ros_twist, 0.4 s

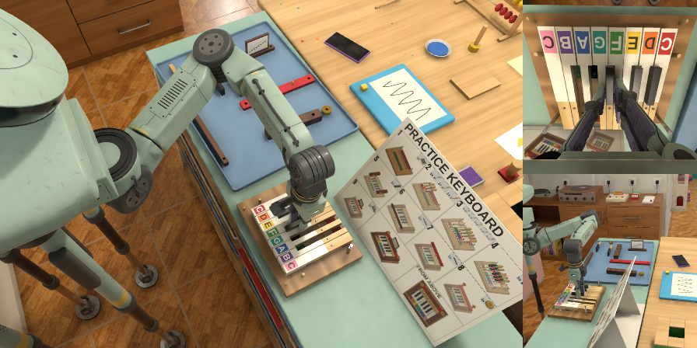R 575 -206 67, 0 1 -100, -1 100 1, 14. Base. Camera 293 -545 1012, 23 45 -86, 89 -46 0

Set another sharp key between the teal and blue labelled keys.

twist: {linear: {x: 0.003, y: 0.066, z: 0.051}, angular: {x: 0.00, y: -0.01, z: 0.06}}
gripper: {position: 0.024}
cmd_vel: {linear: {x: 0.000, y: 0.000}, angular: {z: 0.000}}
